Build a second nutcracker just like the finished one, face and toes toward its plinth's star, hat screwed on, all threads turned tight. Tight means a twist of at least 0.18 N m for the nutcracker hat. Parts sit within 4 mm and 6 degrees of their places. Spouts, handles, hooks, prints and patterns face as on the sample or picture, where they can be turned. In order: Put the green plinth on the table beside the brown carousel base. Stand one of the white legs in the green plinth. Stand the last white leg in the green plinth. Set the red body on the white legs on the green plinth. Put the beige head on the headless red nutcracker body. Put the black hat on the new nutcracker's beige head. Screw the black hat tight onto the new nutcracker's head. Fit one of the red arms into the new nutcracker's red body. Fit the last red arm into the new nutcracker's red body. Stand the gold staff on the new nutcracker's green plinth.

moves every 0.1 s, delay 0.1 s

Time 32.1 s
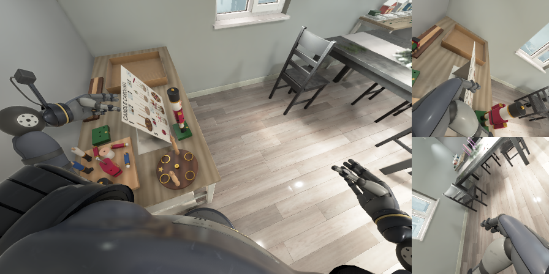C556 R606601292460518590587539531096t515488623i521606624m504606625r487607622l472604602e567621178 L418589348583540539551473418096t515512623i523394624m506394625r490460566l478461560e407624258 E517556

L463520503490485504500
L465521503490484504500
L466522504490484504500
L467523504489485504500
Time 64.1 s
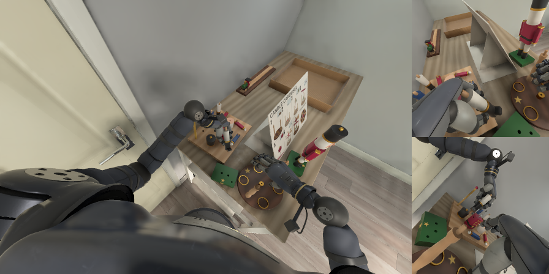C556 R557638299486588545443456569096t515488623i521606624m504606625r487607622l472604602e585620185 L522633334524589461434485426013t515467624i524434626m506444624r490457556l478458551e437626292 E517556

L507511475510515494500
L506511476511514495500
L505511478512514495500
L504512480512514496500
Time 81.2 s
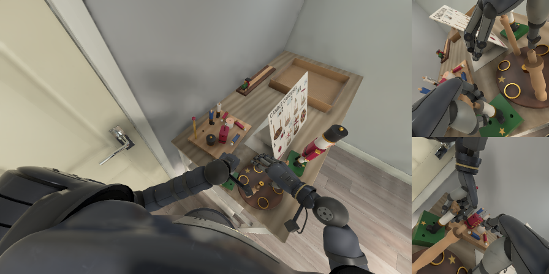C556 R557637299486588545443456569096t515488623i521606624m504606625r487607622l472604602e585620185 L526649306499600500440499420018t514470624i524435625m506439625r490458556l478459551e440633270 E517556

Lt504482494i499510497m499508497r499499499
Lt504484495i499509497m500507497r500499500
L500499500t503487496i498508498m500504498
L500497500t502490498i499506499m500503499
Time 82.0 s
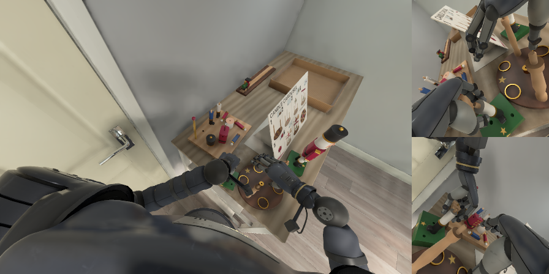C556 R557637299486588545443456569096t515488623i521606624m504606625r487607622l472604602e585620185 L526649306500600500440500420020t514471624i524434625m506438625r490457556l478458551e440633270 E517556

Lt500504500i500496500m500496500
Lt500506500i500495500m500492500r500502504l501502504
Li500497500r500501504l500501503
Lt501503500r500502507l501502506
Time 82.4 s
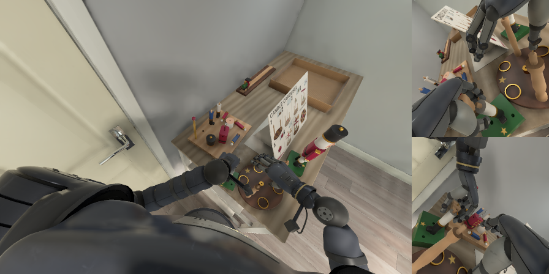C556 R557637299486588545443456569096t515488623i521606624m504606625r487607622l472604602e585620185 L526649306500600500440500420031t514476624i524429625m506432625r490458558l478459553e440633270 E517556

Li499500500m500498500l500501503
Lr500500503l500500503
Lr500500502l500500502
Lr500500502
hold
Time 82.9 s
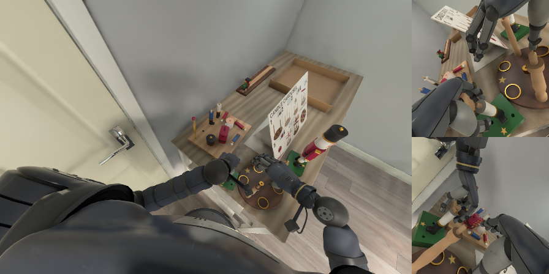C556 R557638299486588545443456569096t515488623i521606624m504606625r487607622l472604602e585620185 L526649306500600500440500420034t515478624i523428625m506429625r490459564l478460557e440633270 E517556

Lr500500502l501500501
L500497500
R501500503500499499500 L500486500
R502500506501497499500 L501473503l500500501
R503501509501495498500 L502465516501503501500e518496525
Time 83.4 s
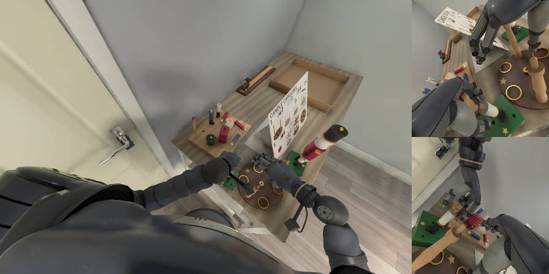C556 R558637300487588545442456568096t515488623i521606624m504606625r487607622l472604602e586620186 L526644306500600500440500420034t515478624i523428625m506429625r490459566l479461559e441633270 E517556

R503501512501494497500 L503462530501506501500t500502500i500498500m500498500e513487550
R502501516502493497500 L502465541500506501500e503477567
R500501518502492497500 L499471548500506501500e495470567
R499502518502491497500 L497476551500505501500e493472551
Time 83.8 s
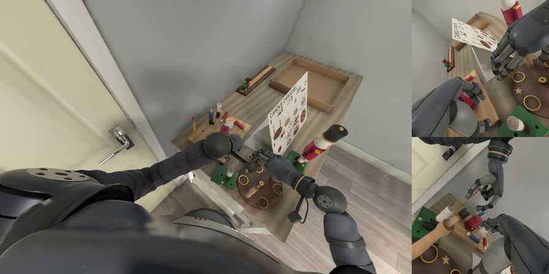C556 R558638305486588546435457562096t515488623i521606624m504606625r487607622l472604602e591620193 L527631317499600501435500424037t515479624i523427625m506427625r490459566l479461560e446628290 E517556

R498501518502491496500 L496480551500504500500
R498501517502492496500 L495485552
R497501517502492497500 L494490553500501500500
R495500518502492497500 L493494555
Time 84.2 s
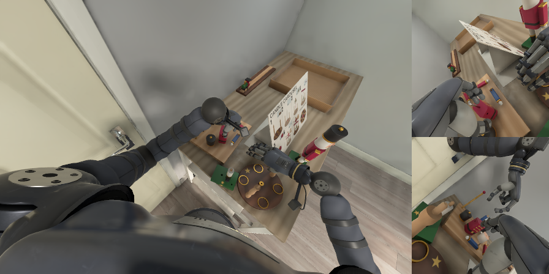C556 R558639313485587546425459552096t515488623i521606624m504606625r487607622l472604602e596621204 L526622340498600501431499428038t515479624i523426625m506427625r490459566l479461560e444617307 E517556

R495500518502492497500 L493498556
R495499518501491497500 L493502555501498500500
R495499517501491497500 L493504554501497500500
R494498516502492497500 L494507554501496499500
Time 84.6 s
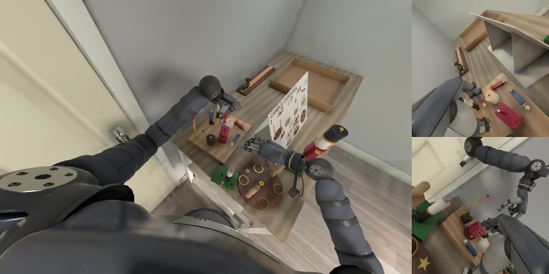C556 R556639321483587546417462541096t515488623i521606624m504606625r487607622l472604602e599622215 L523621364498600500431499428038t515480624i523426625m506427625r490459566l479461560e445610315 E517556

R494498516502492497500 L495510554501495499500
R494497515502492497500 L495514553501493499500
R495497513502492497500 L497517552500492499500
R496498511501493498500 L499519550500491500500
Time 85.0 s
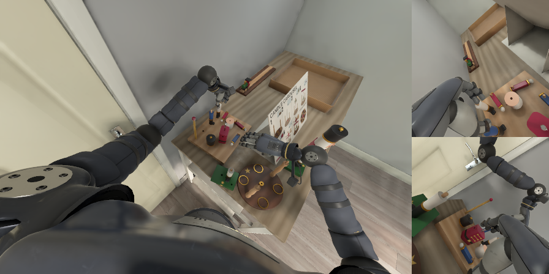C556 R553638328481587546410466528096t515488623i521606624m504606625r487607622l472604602e600621226 L520626390499600500438499422038t515480624i523426625m506427625r490459566l479461560e449604320 E517556

R497497509501495498500 L501521545501490500500
R498497506501496499500 L502522530501492499500
R499498504501497499500 L501519516501495500500
R499499502 L500511506
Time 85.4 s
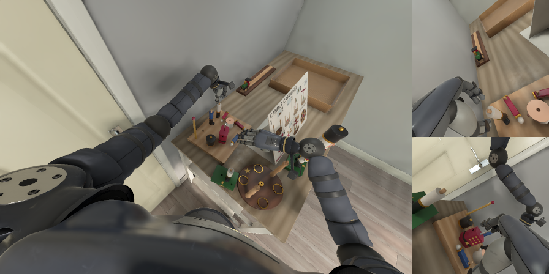C556 R552637332480586546408468520096t515488623i521606624m504606625r487607622l472604602e600621233 L520635407500600499448499415038t515480624i523426625m506427625r490459566l479461560e458597325 E517556

R499499500500500500500 L501504500501499500500
hold
hold
L500509500
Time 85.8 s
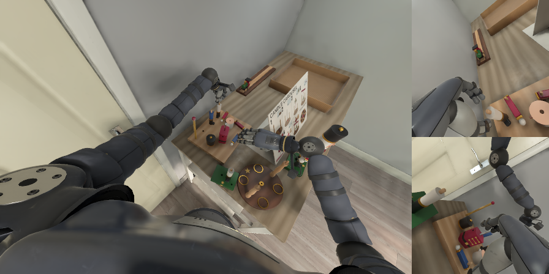C556 R552636333480586546407468519096t515488623i521606624m504606625r487607622l472604602e600620234 L521636408500600500449500414038t515480624i523426625m506427625r490459566l479461560e459597325 E517556

L499517500501500500500
L500519500
L500517500
L500516499
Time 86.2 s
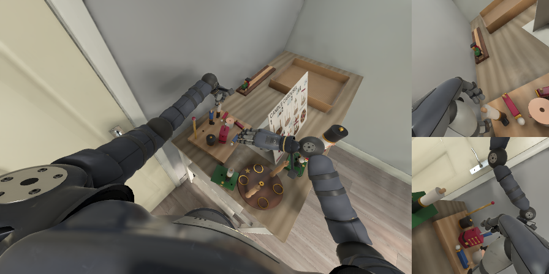C556 R552636332480586546407468519096t515488623i521606624m504606625r487607622l472604602e600620234 L521643408500600501449500414038t515480624i523426625m506427625r490459566l479461560e460598323 E517556

L500514499t500495500i500504500m500504500
L500510500i500505500
L500507500t500495500i500505500m500504500
Lt500496500i500505500m500504500
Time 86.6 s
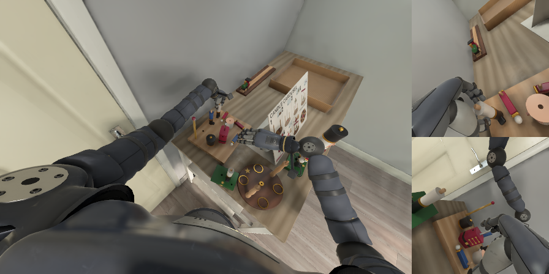C556 R552637332480586546407468519096t515488623i521606624m504606625r487607622l472604602e600620234 L521648408500600501449500414030t515475624i523430625m506430625r490459566l479461560e460600323 E517556

Lt500496500i500505500m500504500
Lt500496500i500505500m500504500
L500500500t500496500i500505500m500504500
Lt500501500i500501500m500504500
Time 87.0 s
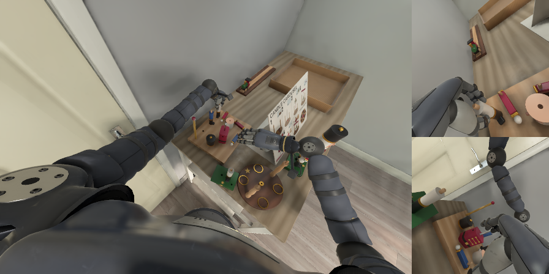C556 R552637332480586546407468519096t515488623i521606624m504606625r487607622l472604602e600620234 L521649408500600501449500414022t515472625i524435626m506435625r490459566l479461560e461600322 E517556

Lt500501500i500499500m500502500
Lt501488497i499506498m500503498r500500498l500500499
Lt502477493i499511497m500507497r500500497l500500497
Lt501482495i499509498m500505498l501500497
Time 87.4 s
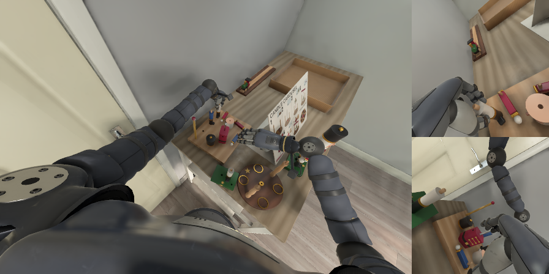C556 R552637332480586546407468519096t515488623i521606624m504606625r487607622l472604602e600620234 L521649408500600501449500414019t515471624i524437625m506436625r490459565l478461559e461600322 E517556

L500497500t501485496m500506498r500500497
L500494500t502483495i498510497m500508497r500500497l501499498
L500491500t502481493i498511496m500509496l501500498
L500487500t502480493i498512496m500510496r500500497l500500498
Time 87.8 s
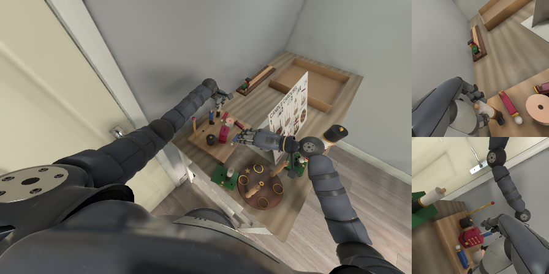C556 R552637332480586546407468519096t515488623i521606624m504606625r487607622l472604602e600620234 L521648408500600501449500414018t515470624i524437626m506436625r490459562l479460556e461599322 E517556

L500479499l500500498
L502472496502500501500t503477492i498512496m499511496r500500497l500500498
L508468484507502504500t503474491i497514495m499512495l500499498
L513467472511503506500t504472490i497515495m499513495r500499498l500499498
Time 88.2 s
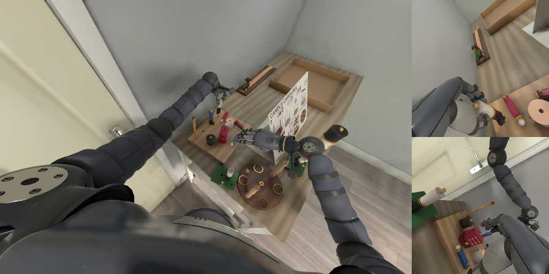C556 R552637332480586546407468519096t515488623i521606624m504606625r487607622l472604602e600620234 L521639407499600502449501414018t515470624i524437625m506437625r490460559l479460554e459599323 E517556

L514467465514503507500t504472489r500499498e488513492
L512469463515503508500l500499499
L508472460514504509500i498516494r499499499l500499499
L505473458513504508500
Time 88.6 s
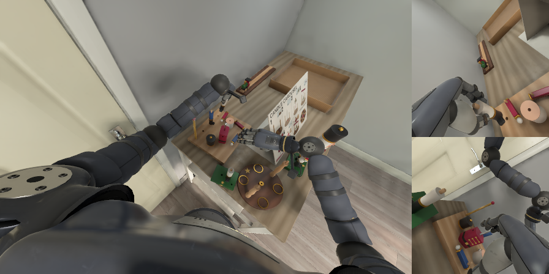C556 R552636333480586546407468519096t515488623i521606624m504606625r487607622l472604602e600620234 L526625394490597522445513418017t515469624i524437626m505437625r490459557l478459552e454604320 E517556

L500475455513503508500
L496477452512503507500r500498499
L493481450509503506500
L490486449507503506500e490507493
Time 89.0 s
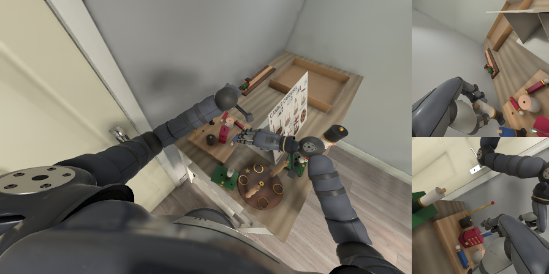C556 R552636332480586546407468519096t515488623i521606624m504606625r487607622l472604602e600620234 L526614375481589542439523424017t515469624i525437625m505437625r490458556l478458551e450609316 E517556

L489492449504502505500e491508492
L488498449501501503500e493510489
L488505449498501501500e494513486
L490511450495501499500e495515483
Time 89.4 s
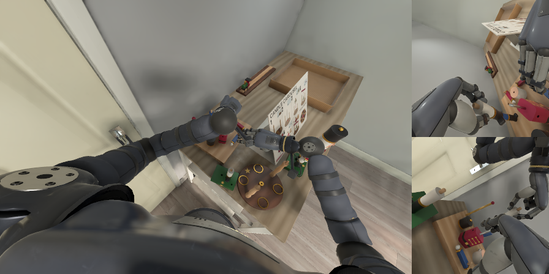C556 R552637332480586546407468519096t515488623i521606624m504606625r487607622l472604602e600620234 L521610351478585549435524428017t515469624i525437625m505437625r490457556l478458551e446613312 E517556

L492517452491500498500
L494522455488500496500
L497526459486499494500
L499528462485499494500t503476491i496515495m501511495
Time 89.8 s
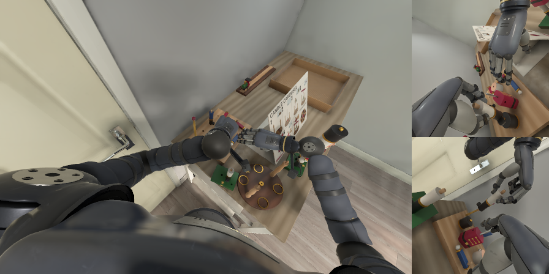C556 R552636332480586546407468519096t515488623i521606624m504606625r487607622l472604602e600620234 L517618330483592537435518426017t515469624i525437625m505437625r490457556l478458551e443620303 E517556

L501529466485499493500t502481494i497512496m501509496
L503530470484499492500
L504530474484499492500e487510474
L504529478486498493500m500508497e487507478
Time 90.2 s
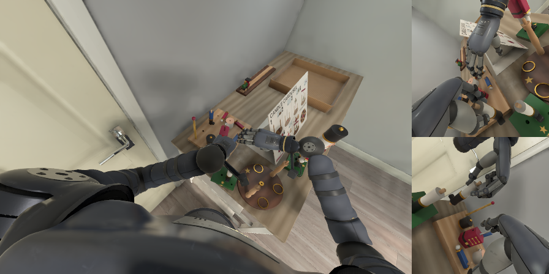C556 R552636333480586546407468519096t515488623i521606624m504606625r487607622l472604602e600620234 L519631315493599514438507422018t515470624i524437626m506437625r490457556l478458551e439627290 E517556

L504525486490499495500
L503520492494500497500
L501511497
hold
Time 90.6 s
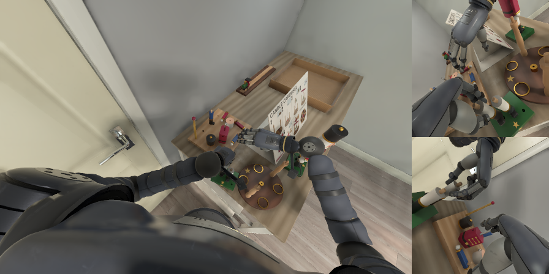C556 R552636332480586546407468519096t515488623i521606624m504606625r487607622l472604602e600620234 L520640309499600501439501421018t515470624i524437626m506437625r490457556l478458551e434629282 E517556

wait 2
L500500500
L500501500500499500500
L499504500501496500500
L499507500501493500500
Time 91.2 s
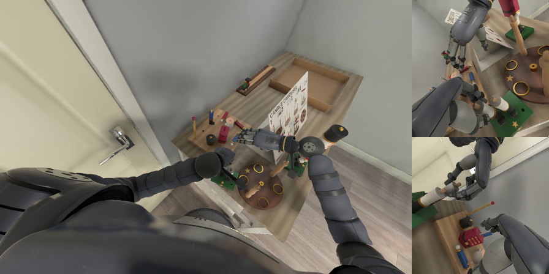C556 R552636332480586546407468519096t515488623i521606624m504606625r487607622l472604602e600620234 L520641308500600501439500421018t515470624i524437626m506437625r490457556l478458551e434630281 E517556

L499507499501494500500
L499505499
L500505500500500500500
L500506500
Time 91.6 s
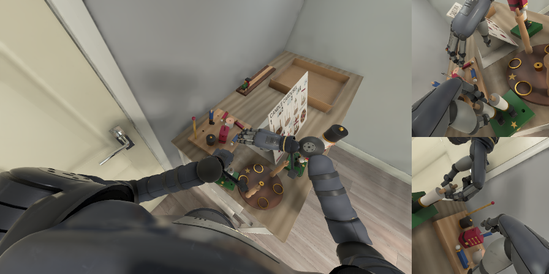C556 R552636333480586546407468519096t515488623i521606624m504606625r487607622l472604602e600620234 L520644308500600502446501416018t515470624i524437626m506437625r490457556l478458551e434630278 E517556

L500505500t503480493
L499505500t504479493i497513496m500509496
L499506500t504476491i497515495m500511495
L499506501499500501500t504473490i497516494m500512495
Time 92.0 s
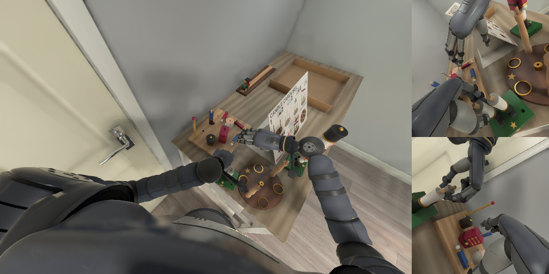C556 R552636333480586546407468519096t515488623i521606624m504606625r487607622l472604602e600620234 L520646309500600502445502416017t515470624i524437626m506437625r490457556l478458551e433630278 E517556

Lt503472489i497517494
L499505500
hold
hold
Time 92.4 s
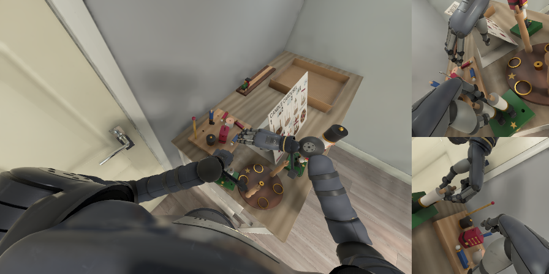C556 R552636333480586546407468519096t515488623i521606624m504606625r487607622l472604602e600620234 L520646309500600502445501416017t516469624i524437625m507438625r490457556l478458551e433630278 E517556

L499503499501499500500
L499501499501498500500t502479493i497513496m499509497
Lt501493498i499504499m500503499
L500501500t500501500i500499500m500499500
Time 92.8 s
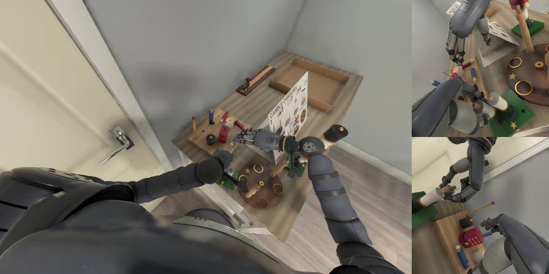C556 R552636332480586546407468519096t515488623i521606624m504606625r487607622l472604602e600620234 L520646309500600503447502415017t515469624i524437626m506437625r490457556l478458551e433631278 E517556

Lt500502500i500498500m501498500
Lt500503500i500497500m500497500
Lt500503500i500497500m500497500
hold
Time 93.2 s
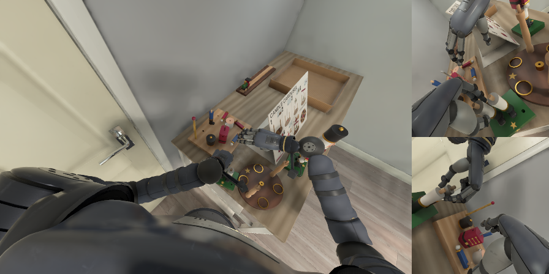C556 R552636332480586546407468519096t515488623i521606624m504606625r487607622l472604602e600620234 L520646309500600502447502415023t515472624i525435626m507435625r490457556l478458551e433631277 E517556

Li500498500r500501502l500501501
L499498500i499499500r500502506l501502505
L500491500r500501504l500501504
L500484500499501500500r500503504l501502504
L500482499498502500500r500502504l501502503
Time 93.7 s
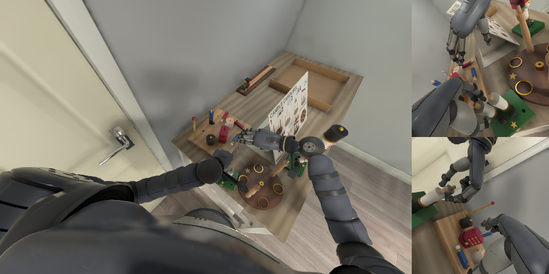C556 R552636332480586546407468519096t515488623i521606624m504606625r487607622l472604602e600620234 L520645309500600502447502415027t515474624i524432626m507433625r490458560l478460554e434631278 E517556

L500485499l501501503
L500491500
Lr500500502l500500501
Ll500500501
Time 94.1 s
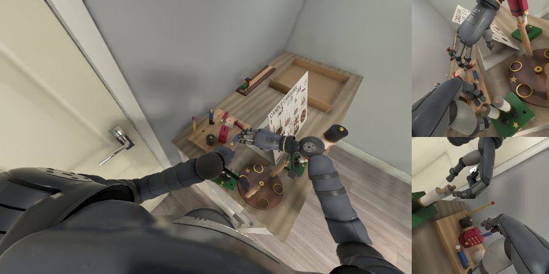C556 R552636332480586546407468519096t515488623i521606624m504606625r487607622l472604602e600620234 L520638308500600501445501416027t515474624i524432626m507433625r490460564l479461558e437630280 E517556

Ll500500501
Lt500496500i500506500m500504500r500499501
Lt500495500i500507500m500505500
L501500501499500500500t500495500i500507499m500505500
Lt500496500i500505499m500505500
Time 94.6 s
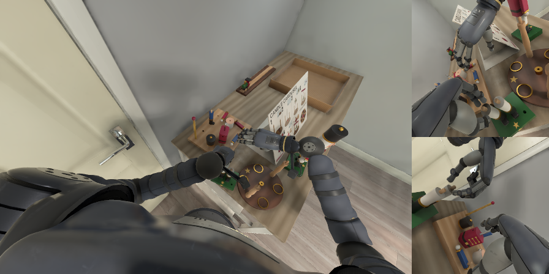C556 R552636332480586546407468519096t515488623i521606624m504606625r487607622l472604602e600620234 L520638308500600501445500416023t515473624i524435626m507435625r490460566l479461559e437630280 E517556

Lt500496500m500504500
Lt500497499m500502499
Lt501484495i499508498m499507497r500500498l500499499
Lt500496499i499501500m500502499r500500499l501500500
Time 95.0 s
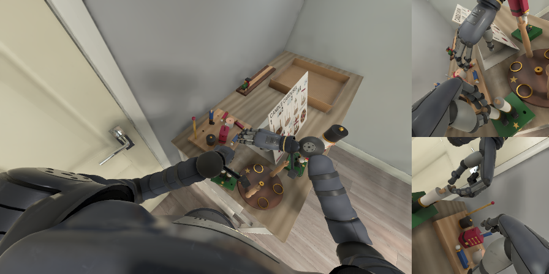C556 R552636332480586546407468519096t515488623i521606624m504606625r487607622l472604602e600620234 L520638309500600500445500416011t515467624i524441625m507441625r490460566l479461559e437630280 E517556

Lt501488496i499505498m500506498r500500498l501500499
Lt502484493i498508496m500509496r500500497l501500497
Lt501491497i499505498m499505498
Lt501494498i499503499m499504499r500500497
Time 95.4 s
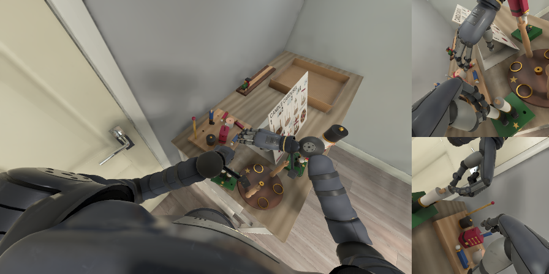C556 R552636332480586546407468519096t515488623i521606624m504606625r487607622l472604602e600620234 L520638309500600500445500416000t516460622i523444624m507444624r490460563l479461557e437630280 E517556

Lt500495499r500500497l500500498
Lt500496499i500502500m500502500l500500498
Lt500497500r500500497l500499498
L500503500t500499500i500501500m501500500l500499498
